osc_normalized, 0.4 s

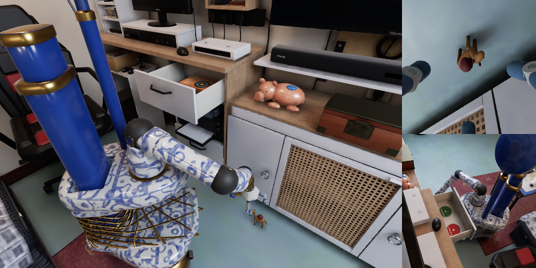R 543 39 200, 26 -1 -97, 51 85 13, 92, tips 0 -54 147, 47 27 146, -47 27 146. Camera 258 -631 1200, 4 80 -60, 100 -8 -5

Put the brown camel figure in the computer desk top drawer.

[0.002, 0.000, -0.146, 0.000, 0.000, 0.000, -0.30, 0.000, 0.000, 0.000, 0.000, 0.000, 0.000, 0.000, 0.000, 0.000]
